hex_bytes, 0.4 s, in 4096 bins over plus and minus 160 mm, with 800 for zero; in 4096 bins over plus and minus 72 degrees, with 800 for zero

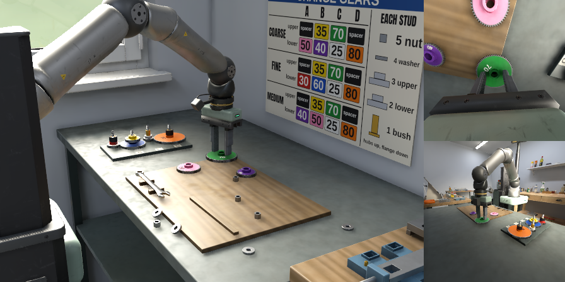R 22 470 1340, 0 100 0, -74 0 67, 38. Base. Camera 506, 0 32 95, 100 1 0

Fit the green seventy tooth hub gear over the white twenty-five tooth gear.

7FE7FD836800800800A87800800800
